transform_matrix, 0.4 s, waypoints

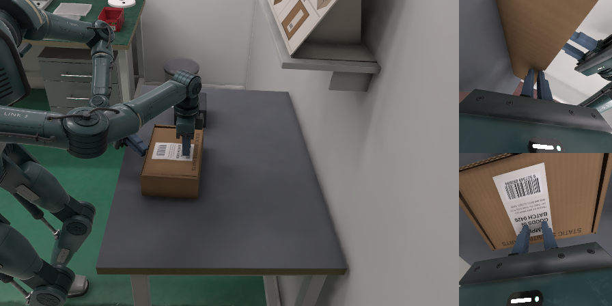R 547 33 910, 1 1 -100, 3 100 1, 25. L 419 41 888, 70 -67 -24, 31 -1 95, 8. Base. Camera 585 -843 1605, 8 78 -63, 100 -3 8
right matrix: -1.000 0.029 0.008 0.547 0.029 1.000 0.008 0.033 -0.008 0.008 -1.000 0.910; gripper: 0.025
left matrix: 0.637 0.313 0.705 0.419 0.743 -0.006 -0.669 0.041 -0.205 0.950 -0.237 0.888; gripper: 0.008
base: 0.000 0.000 0.000

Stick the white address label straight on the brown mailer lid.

right matrix: -1.000 0.029 -0.004 0.501 0.029 1.000 0.011 0.033 0.004 0.010 -1.000 0.904
left matrix: 0.637 0.312 0.705 0.421 0.744 -0.008 -0.668 0.041 -0.203 0.950 -0.237 0.888; gripper: 0.009
